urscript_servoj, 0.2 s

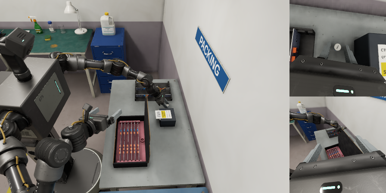R joints 76 48 -32 129 -63 9 -90, 471 -121 481, 31 89 -34, 94 -22 27, 110. L joints 69 28 -84 46 -35 -16 -86, 786 347 32, 61 -2 -79, -4 -100 0, 42. Torso joints 815. Base. Camera 664 -607 1086, -4 70 -71, 100 8 2
servoj([1.3206, 0.8453, -0.5588, 2.2510, -1.0970, 0.1653, -1.5707]) # right
rq_move(0) # right
servoj([1.1982, 0.4946, -1.4702, 0.7955, -0.6116, -0.2737, -1.5038]) # left
rq_move(157) # left
set_torso([0.815])
set_base([0.000, 0.000, 0.0000])

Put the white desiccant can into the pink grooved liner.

servoj([1.1979, 0.4948, -1.4700, 0.7987, -0.6126, -0.2761, -1.5021]) # left
rq_move(215) # left
set_base([0.000, 0.000, -0.0002])
